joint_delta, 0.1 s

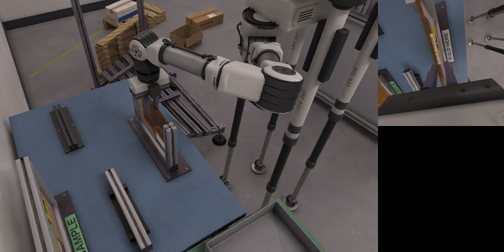R joints -61 106 82 125 -107 -87 -156, 619 -30 183, 0 0 -100, -100 -1 0, 19. Torso joints 679. Base. Camera 867 623 823, -35 -59 -72, -87 50 1

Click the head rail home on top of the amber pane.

R498516464481468473510503 B500500500
